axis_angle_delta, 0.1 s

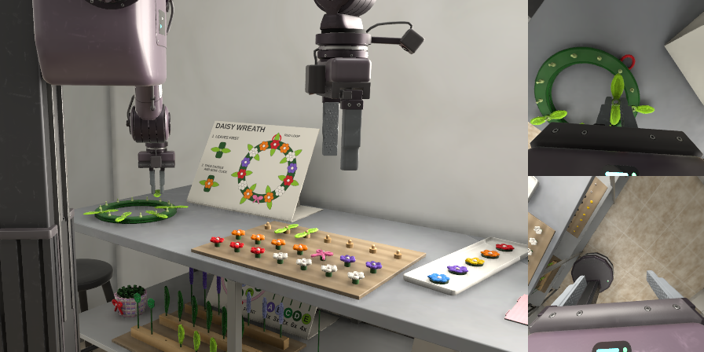R 393 -327 331, 0 0 -100, 0 -100 0, 110. L 43 689 67, 0 -1 -100, 100 4 0, 15. Base. Camera 236 -1038 434, 8 98 -18, 100 -8 1

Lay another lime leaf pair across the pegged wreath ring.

right position: 0.0 0.0 0.0; rotation: -0.69 -0.72 0.01 0.1
left position: -4.2 3.2 0.0; rotation: 0.08 0.01 1.00 5.5; gripper: 0.8
base: 0.0 0.0 0.0
